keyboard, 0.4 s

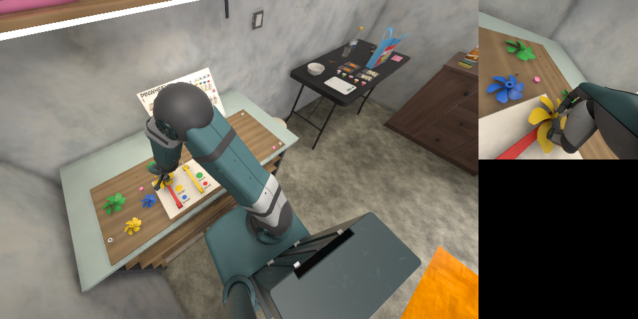R -366 698 348, 0 100 0, -88 0 47, 4, tips 18 33 106, 18 59 108, 6 45 63. Base. Camera 752, 0 84 55, 100 0 0

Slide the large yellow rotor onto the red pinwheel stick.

> f1 z5 thumb -1 -10 4 index -2 10 2
